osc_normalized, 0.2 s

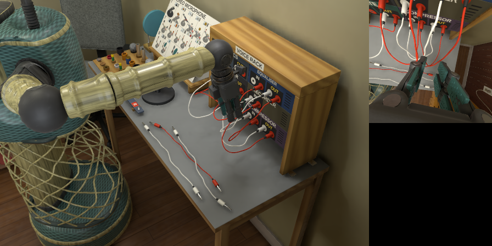R 826 -268 1084, 21 14 -97, 54 -84 0, 28. Camera 834 -1209 1827, -13 75 -65, 99 15 -3

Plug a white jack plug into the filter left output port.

[-0.074, -0.244, -0.190, -0.027, 0.077, -0.420, 0.51]
